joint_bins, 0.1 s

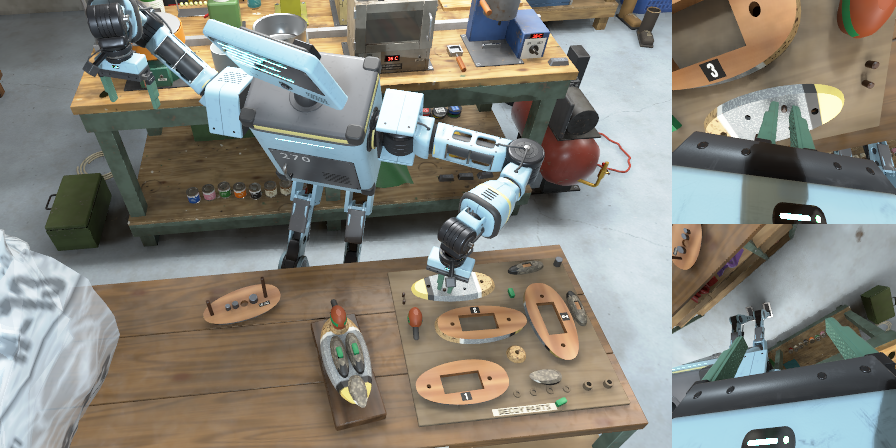R joints 36 130 29 98 -40 114 -153, 308 -392 444, 0 0 -100, 0 -100 0, 110. L joints 97 90 -76 121 87 -85 22, 373 452 38, 0 0 -100, -15 -99 0, 17. Torso joints 398. Base. Camera 1264 416 1221, -65 -19 -74, -27 96 -1

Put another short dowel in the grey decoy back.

128 128 128 128 128 128 128 255 129 121 131 128 128 123 134 39 128 128 128 128
